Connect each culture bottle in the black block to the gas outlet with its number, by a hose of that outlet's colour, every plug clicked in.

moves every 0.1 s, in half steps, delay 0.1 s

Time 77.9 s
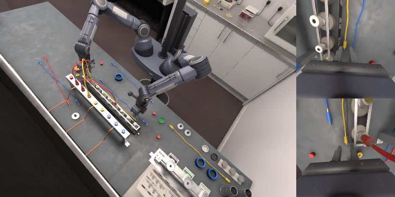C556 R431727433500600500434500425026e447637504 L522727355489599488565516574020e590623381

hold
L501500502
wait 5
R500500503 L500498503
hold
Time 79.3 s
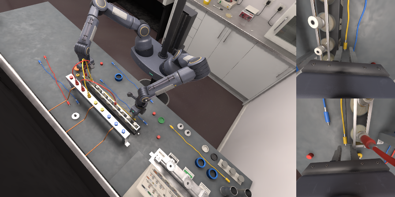C556 R430728433500600500434500425026e446638503 L521728355489599488565516574020e589624380

R503518500 L499520498
R503524500 L499524498
R502526499 L499526498
R501524502 L499522498
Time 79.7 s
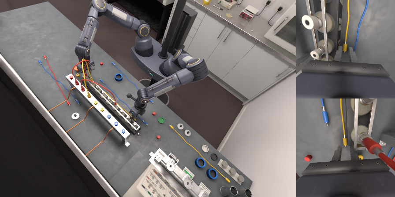C556 R430732433500600500434500425026e446639502 L521732355489599488565516574020e587626379

R501518502 L499518498
R501512502 L499510498
L500506500
hold
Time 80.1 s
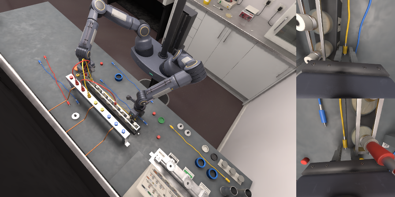C556 R430735433500600500434499425026e445641502 L520736355489599488565516574020e586628377

hold
hold
R501506502502500499493 L501498502500500500480
hold
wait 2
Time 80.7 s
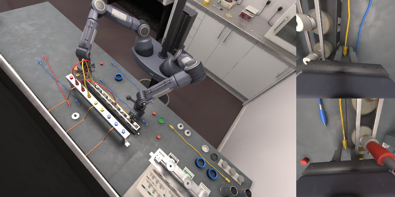C556 R430735433500600499434499425019e445641502 L520736355489599488565516574020e585629377

hold
hold
hold
hold
R503506503498500504500e497506505
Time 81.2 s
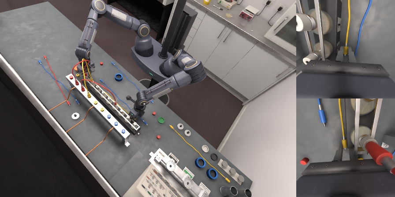C556 R430735433500600499434499425019e445641502 L520736355489599488565516574012e585629377

R504506505494500508500
R504504505488498511500
R505504506486498512500
R504502505488500511500
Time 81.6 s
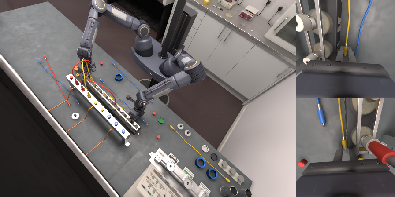C556 R430736432495600494434492425019e445640504 L520736355489599488565516574012e585629377

R505500503491500508500
R503500503494500505500
hold
hold
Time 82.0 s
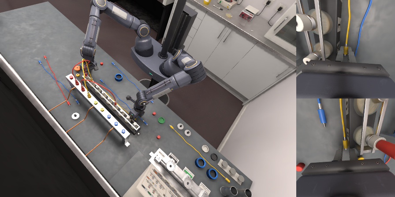C556 R430736433489598487435482426019e446637507 L520736355489599488565516574012e585629377

R501500502502500499481
hold
hold
R501500502
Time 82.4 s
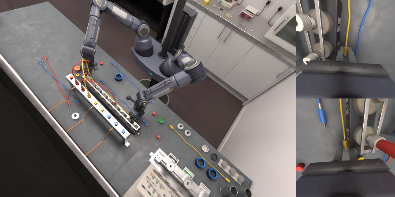C556 R430736433489599487435483426019e446637507 L520736355489599488565516574012e586629377

hold
hold
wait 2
R503496503 L503494503
R504490505 L504488505
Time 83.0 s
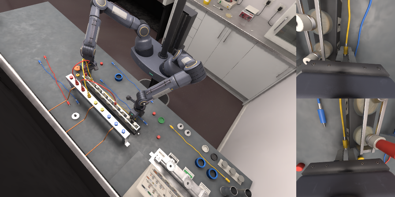C556 R430736433489599487435483426012e446637507 L520736355489599488565516574012e586628377

R505478506 L507480505
R508470509 L509472508
R513466515 L513466515
R519464521 L519464521
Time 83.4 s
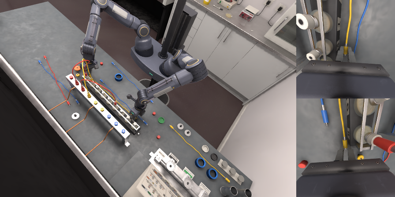C556 R431732434489599487435483426012e447634509 L521732355489599488565516574012e587626379

R527468527 L525468526
R532474533 L532476533
R535488536 L536488538
R536500538 L534498539e520484514
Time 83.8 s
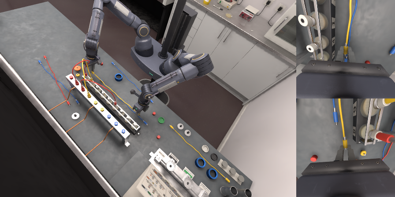C556 R436726439489599487435483426012e451627514 L526726361489599488565516574012e592619384

R533512535 L533512535
R526522530 L528524529
R519530521e494510502 L520530520
R515534517e490516498 L513534515
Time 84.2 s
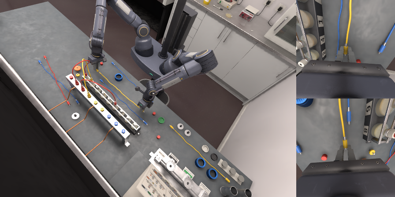C556 R443728446489598487435483426012e454624517 L533728368489599488565516574012e595617386

R508530509e489514494 L506530510
R505522506e491510492 L505522506
R504514502e495508494 L503514503
R503508500e496506495 L504508502
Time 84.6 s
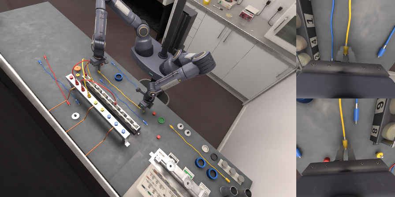C556 R445734448489599487435483426012e452627517 L535735370489599488565516574012e593618384

Re497504497 L501502502
hold
hold
hold
R501498502498500501520 L501498502500500500520
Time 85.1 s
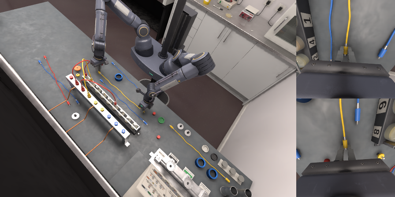C556 R445735448489599487435483426012e451627516 L535736370489599488565516574012e593619384

hold
hold
hold
hold
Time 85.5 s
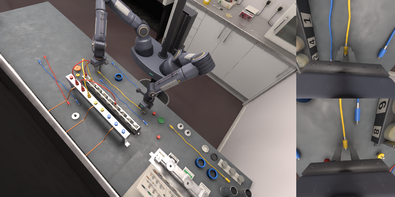C556 R445735448488598487435482426032e451627516 L535736370490599488565516574025e593619384

hold
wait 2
R501496502 L501496502
R501490502 L501490502
R501480502501500502500 L501482502499500498500
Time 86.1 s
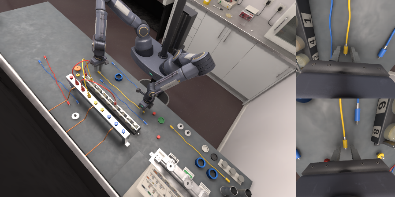C556 R445735448488598486435482426032e452627517 L535735370489599488565516574032e593619384

R501470502504500502500 L501472502497500497500
R503466500508500506500 L503466500495498491500
R503466500516502512500 L503464500491498484500
R504472499524504519500 L503470500485498474500
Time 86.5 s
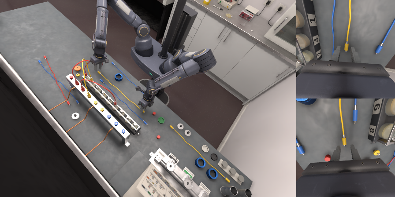C556 R445729448485598491436483425032e454624516 L535730370494599485565515574032e593616386

R505478496532504525500 L502478499480496465500
R506482495538504528500 L502482499476496457500
R507484496539504529500e509516407 L503484500476496457500
R507482496541504531500 L504480502474496459500
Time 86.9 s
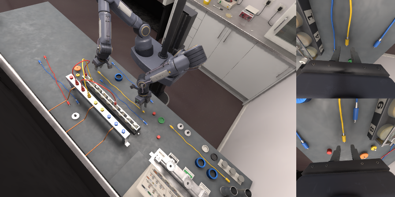C556 R446725447468593515436490424032e457621502 L535725370521594471567508574032e581615389

R507482496541504531500 L503480503473496457500
R507490496535504528500 L501490502476498460500e420534509
R507502496530504522500 L501502502481498466500
R504514499522502516500 L503514500487498479500
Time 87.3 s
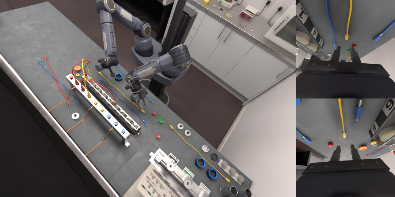C556 R447722446451577540435498424032e461626483 L535722370547577456566502575032e564619392

R503522500511500509500 L501522502494498490500
R501522502504500505500 L503522503498500494500
R501512502 L501512502
R501504502 L501504502
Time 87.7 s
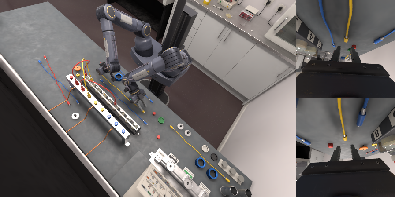C556 R448727446447570547434500425032e462632474 L535727370553570453566500575032e555626392

hold
L501500502
R501500502
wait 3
R501504502 L501504502
R501510502 L501512502
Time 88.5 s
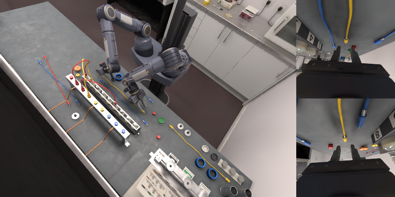C556 R448727446447571547434500425032e462632474 L535727370553571453566500575032e555626392

R501520502 L503520500
R501526502 L502526499
R501526502 L500526500
R501524502 L500524503
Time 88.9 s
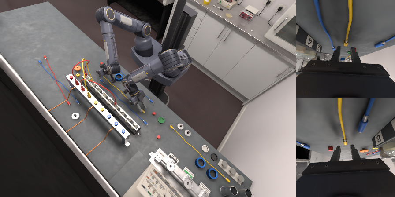C556 R448731446447571547434500425032e462635472 L536731370553571453566500575032e553628391

R501516502 L501516502
R501510502 L501510502
hold
hold
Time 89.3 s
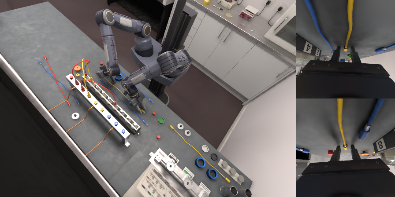C556 R448735446447571547434500425032e461637470 L535735370553571453566500575032e551631391

hold
R500498500500500500468 L501498502500498500468
hold
hold
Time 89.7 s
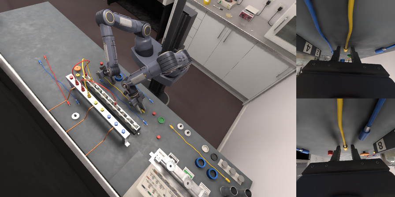C556 R448735446447571547434500425032e461637470 L535735370554571454565500576032e551631391

hold
hold
hold
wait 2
R503492500497500497500 L500492503501500504500
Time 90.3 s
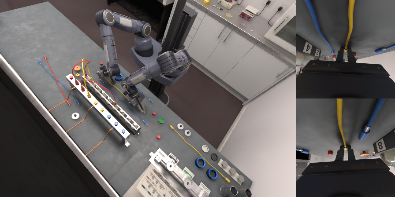C556 R448735446447571547434500425011e461637470 L535735370554571454565500576011e551631391

R504484499493500492500 L498484504505500509500
R509472498488500486500e488474540 L495472507513500515500
R513460494481500479500e484466557 L492460509519500521500
R516448488476500473500 L488448513524500527500
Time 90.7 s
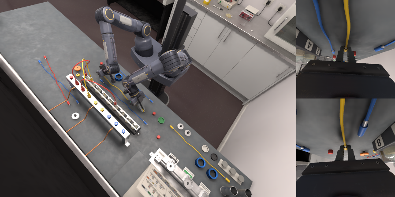C556 R448732445450575543434500425011e460634474 L535732371550576457565500576011e556627390

R521440484471500467500 L482440519528500532500
R524436482470500465500 L477438523530500535500
R525436480468502464500 L474436522532500536500
R526442478467506468500 L476440518529498536500
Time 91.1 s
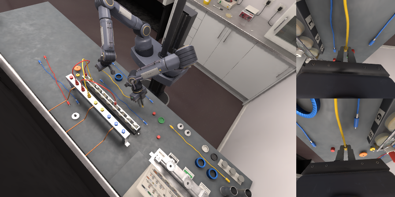C556 R452720442470592526434500425011e458624492 L531720374530592474565500576011e573616390

R524450476468512475500 L477446513525496534500
R524458476469520482500 L478454506522494531500
R521468476470528487500 L480464499519492528500e547498496
R520472474469536492500 L481466493515490526500e541502496
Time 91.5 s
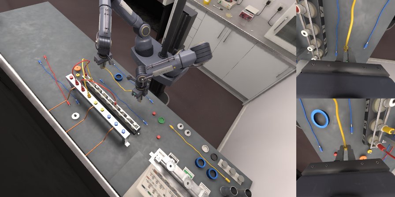C556 R457709437489599505428495431011e460618505 L526709377507599492563502577011e588611392

R517476474469538495500 L481470490514488525500
R517478474469540495500 L481470490514488525500
R516478475469540495500e516482524 L481470490514488525500
R517478477472538495500 L482470489513488523500
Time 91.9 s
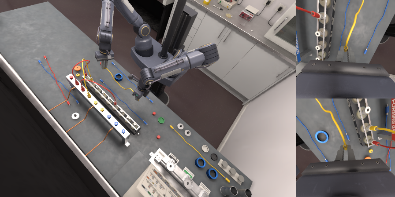C556 R461704431492598484411486456011e463613511 L521702375488599504556504583011e597611392

R517476477470538497500 L481468487513488523500
R516476475469540495500 L482468489513488523500
R516476475469540495500 L481468490514488525500
R514476477470538497500 L481468490514488525500
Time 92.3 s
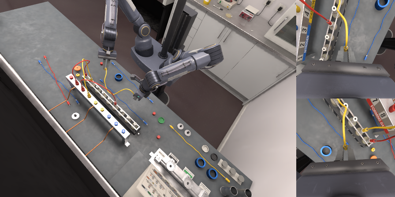C556 R465699425487592464402483491011e470607515 L516695372468594512547505588011e604611392

R514474477470538497500 L481468487513488526500
R513474478469540495500 L481468490511490525500
R513474478469540495500 L481466490513490523500
R513474478472540495500 L482466489514488525500
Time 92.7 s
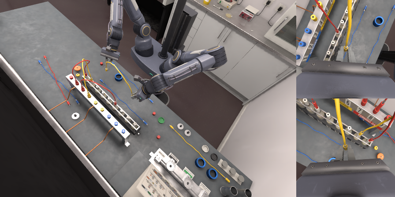C556 R467694420478584451403486519011e476603515 L512689369452586517539504592011e608613391

R511476479472538495500e517492485 L480468486513488523500
R507480481475534496500 L473474481510490520500
R501488483479528497500 L461482473509492516500
R495498483486518499500 L450492461506496510500
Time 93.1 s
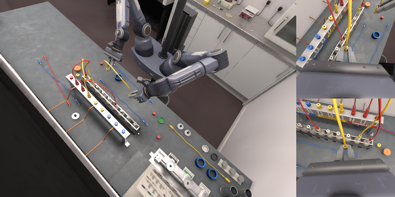C556 R469689415466575442411495546011e480600513 L508682366437575520531502595011e611616389

R491506484492510499500 L439500452504498507500
R485510483 L433506445
R484512485499502498500 L428510446
R483516483 L426510458
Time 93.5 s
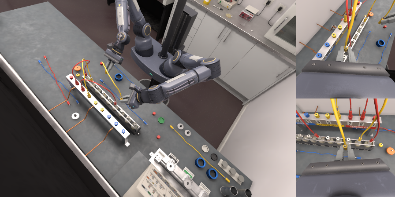C556 R468690411461571441416499554011e479602508 L495682356433571521529500596011e602624380

R481518482 L428510476
R479522479 L429508498
R476526476 L431508518
R473528473 L430508532
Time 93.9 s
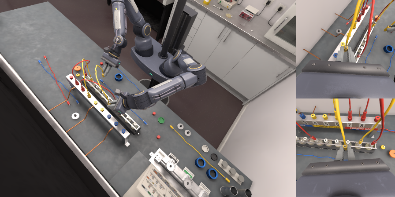C556 R463695406462571441416500554011e474606501 L478685350433571521529500596011e584632375

R473528473 L432508538
R476526476 L441510536
R479526479 L453514531
R485522486 L469514519
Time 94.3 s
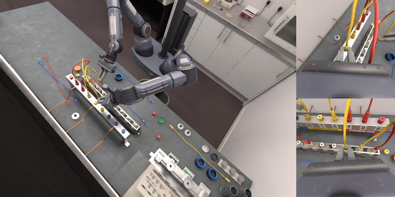C556 R457702400462571441416500554011e469611495 L464688357433571521529500596011e574634377

R491520489 L482514513
R496512495 L494510508
R499506498 L500506506
hold
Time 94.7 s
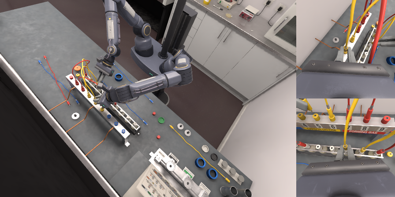C556 R455705398462571441416500554011e467614493 L460690359433571520529500596011e572635377

L501500502
hold
hold
hold
R498502501498500501500 L501502502
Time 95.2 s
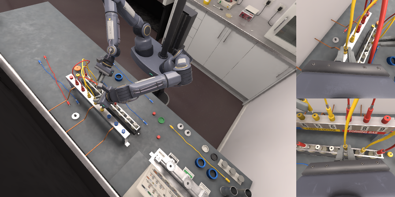C556 R455706398462571441416500554011e467614492 L460691359433571521529500596011e572636377

R498504501 L500506503
R500508503498500501500 L500510503500500503500
R501512502 L503512503
R500516503 L503516500500500500500
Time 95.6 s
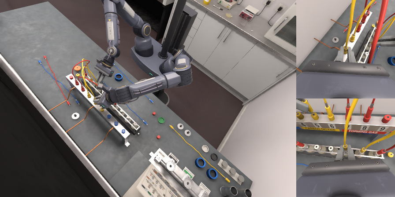C556 R454707398461570440416500554011e466615492 L460693359432570521529500596011e572636376

R500520503502500499500 L503522500500500497500
R498526504505502496500 L503530500500500494500
R497532505506502495500 L504540499501500492500
R497538505 L504548499
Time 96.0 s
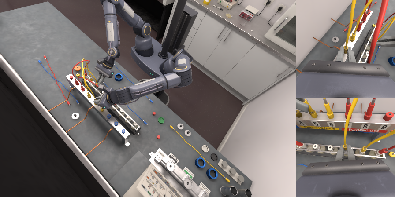C556 R455709398461570440416500555011e465617491 L460694359431570521529500596011e572638375

R497544505508500493500 L504554499501500489500
R497544505 L504554499
R497538505510502494500
hold
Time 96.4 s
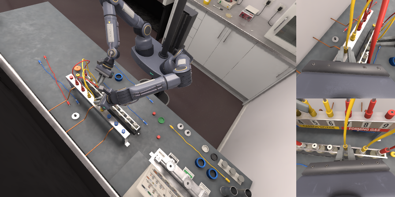C556 R455710398461570439416500554011e464618490 L460696359431569521529500596011e571639375

R497534505509502495500
R497526505507502496500 L504534499499502490500
R498516504506500498500 L503522500499502493500
R500504503503500497500 L503508500499500496500
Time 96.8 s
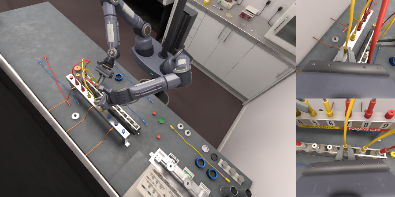C556 R455710398461570440416500554011e464618490 L460696359431569521529500596011e571639375

R500494503500500500500 L501496502499500498500
R500492500 L501492502
hold
hold
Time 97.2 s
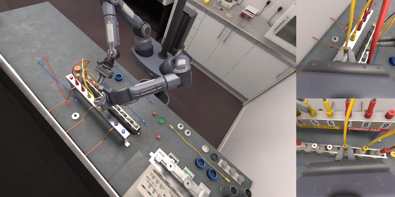C556 R455710398462570440416500554011e465617491 L460696359432570521529500596011e572638375

hold
hold
R501492502498500501521 L501492502500500500521
hold
hold
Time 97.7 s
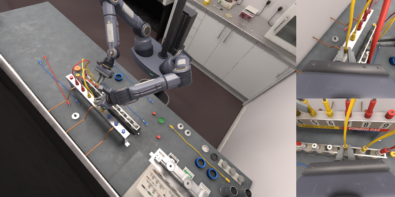C556 R455710398462570440416500554011e465617491 L460696359432570521529499596011e572638376

hold
hold
L501504502500500500500
R500502503
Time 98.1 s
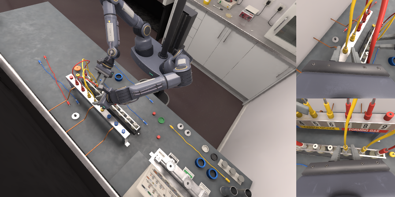C556 R455709398461570440416500554032e465617491 L460694359432570521529500596032e572637376

R502496506 L506498500
R506490510 L513490499
R513480518 L523480496
R520472525 L535474491
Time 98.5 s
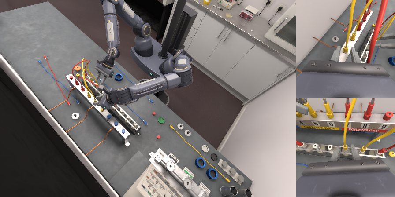C556 R455709399461570440416500554032e465616492 L461694359432570521529500596032e573637376

R528464532 L548468482
R533458538 L563466474
R537456539 L574466469e557490495
R541456541 L581470468
